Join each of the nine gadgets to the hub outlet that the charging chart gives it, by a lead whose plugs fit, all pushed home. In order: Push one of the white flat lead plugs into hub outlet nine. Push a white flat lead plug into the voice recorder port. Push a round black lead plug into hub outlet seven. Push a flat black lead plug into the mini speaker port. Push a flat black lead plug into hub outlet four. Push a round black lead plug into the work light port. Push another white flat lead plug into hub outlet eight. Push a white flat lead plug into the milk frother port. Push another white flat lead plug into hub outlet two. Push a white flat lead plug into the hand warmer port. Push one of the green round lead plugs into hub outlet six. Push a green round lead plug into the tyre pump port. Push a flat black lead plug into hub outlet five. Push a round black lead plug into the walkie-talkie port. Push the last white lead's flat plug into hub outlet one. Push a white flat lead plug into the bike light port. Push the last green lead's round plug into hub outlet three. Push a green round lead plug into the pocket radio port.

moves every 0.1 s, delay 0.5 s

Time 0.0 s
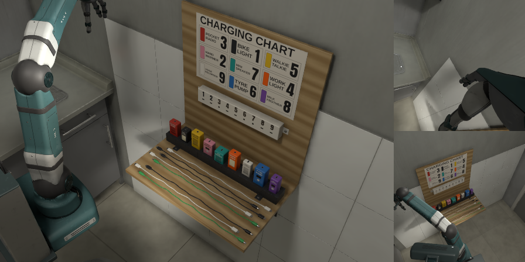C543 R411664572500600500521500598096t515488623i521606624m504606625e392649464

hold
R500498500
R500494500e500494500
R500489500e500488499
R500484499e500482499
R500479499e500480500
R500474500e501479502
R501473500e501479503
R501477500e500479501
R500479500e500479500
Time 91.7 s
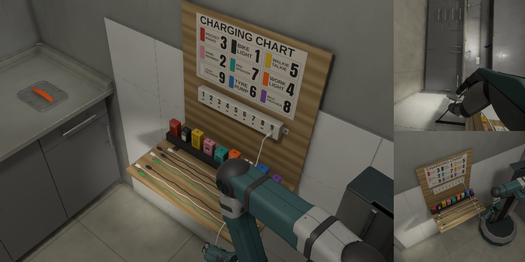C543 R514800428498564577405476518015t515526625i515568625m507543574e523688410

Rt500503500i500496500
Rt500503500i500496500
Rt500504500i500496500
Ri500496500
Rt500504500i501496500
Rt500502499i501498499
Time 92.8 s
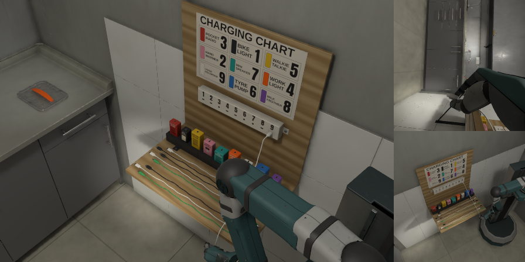C543 R514800428498564577404476517002t515534625i516559626m507543575e523688410

Rm500500497
Rm500500497
hold
Rm500500497
hold
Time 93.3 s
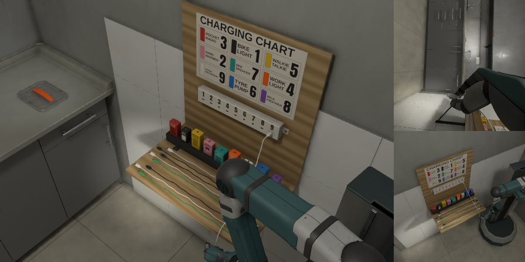C543 R514800428498564577404476517000t515535624i516558625m507544571e523688410

Rm500500497
hold
hold
Rt501505499i501495499
Rt500499500i500499500m500500501
Rt500498500i500502500
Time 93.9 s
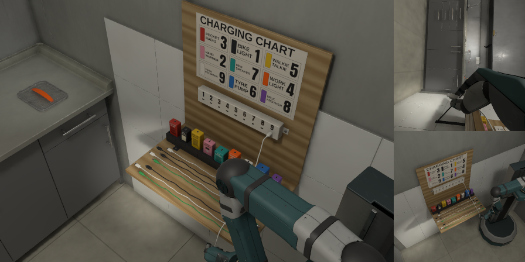C543 R514800428498564577404476517000t515536624i516558625m507544566e523688410

Rt500496500i500504500
Rt500494500i499506500m500500502
Rm500498504
Rm500498504
Rt500499500m500498504
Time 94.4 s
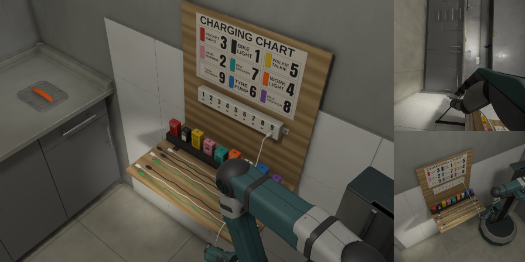C543 R514800428498564577404476517003t515534624i516559625m507544565e523688410

Rm500500502
Rm499500502
hold
Rm500501502
hold
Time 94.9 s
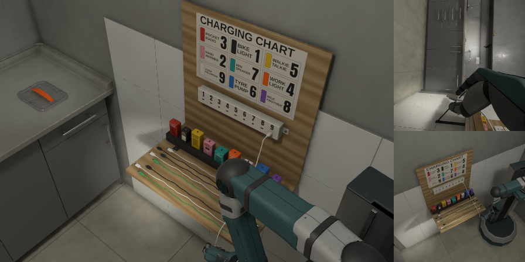C543 R514800428498564577404476517011t515528624i515565625m507542569e523688410

hold
Rm500501502
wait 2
R500500497
R500500495499500501500
hold
R500500499500500500500
hold
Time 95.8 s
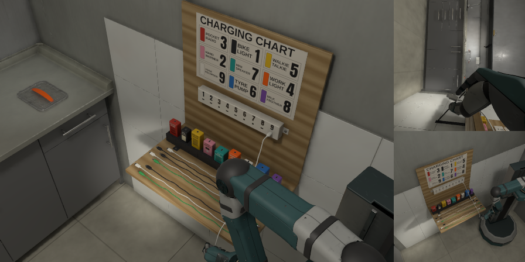C543 R514800428498564577404476517012t515528624i515566626m507543574e523688410

hold
Rt500505500i501494500
hold
Rt500505500i501494500
Rt500505500i501494500
Rt500505500i501495500
Rt500501499i500498499
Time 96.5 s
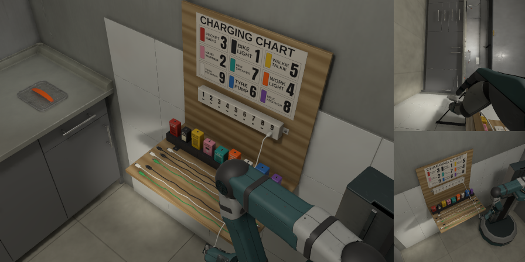C543 R514800427497564577405476517012t515528624i515566626m507543574e523688410

Rt500505498i500494498m500500499
Rt501509496i501491496m500500497
Rt501511497i502490497
Rt501511497m500500497
Rm500500497
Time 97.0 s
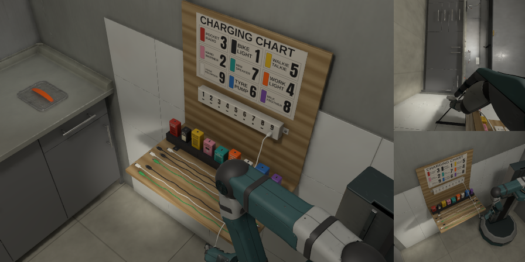C543 R514800427497564577405476517003t515534625i516558626m507543574e523688410

Rt501510497i501490496m500500497
Ri501489496m500500497
hold
Rm500500497
hold
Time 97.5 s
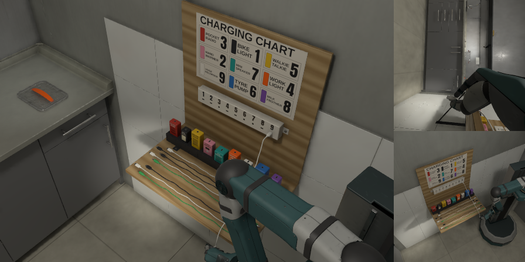C543 R514800427497564577405476517001t515535624i517557626m507543571e523688410

Rm500500497
hold
hold
Rt501505499i501495499
Rt500499500i500499500m500500501
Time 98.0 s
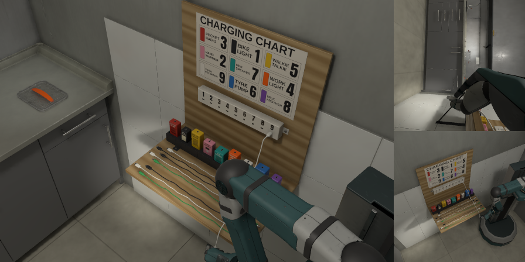C543 R514800427497564577405476517001t515535624i516557625m507543567e523688410

Rt500498500i500502500
Rt500496500i499504500
Rt500494500i499508500m500500502
Rm500500505
Rt500498500m500500504
Ri500501500
Rm499500502
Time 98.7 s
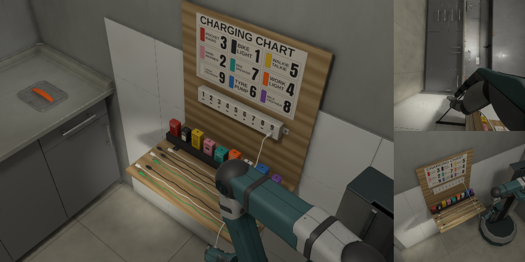C543 R514800427497564577405476517003t515533624i516558626m507543565e523688410

Rm499500502
Rm500500502
Rm500500502
Rm500500502
Rm500500502
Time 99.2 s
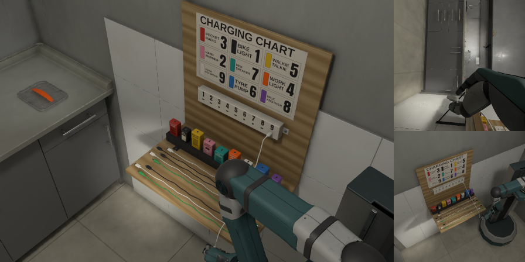C543 R514800427497564577405476517012t515528624i515566626m507543569e523688410

Rm500500502
hold
hold
R501501501
R501501502501500500500
R501501502
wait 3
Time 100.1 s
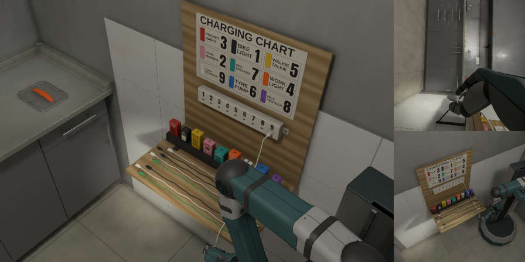C543 R514800427497564577405476517012t515528624i515566626m506543574e523688410

R500500500500500500500
Rt500505500i501493500
hold
Ri501493499
Rt500504500i501493499
Rt500504500i500494500
Rt500502499i500498499
Rt500506498i500495498m500500499
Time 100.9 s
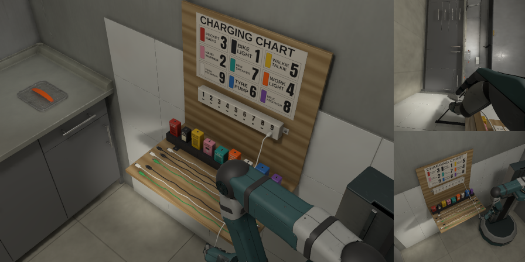C543 R514801427498564577405476517010t515529624i515565626m506543574e523689410

Rt501510496i501492496m500500497
Rt501510497i501491497
Rt501511497i502490497m500500497
Rt501510497m500500497
Rm500500497
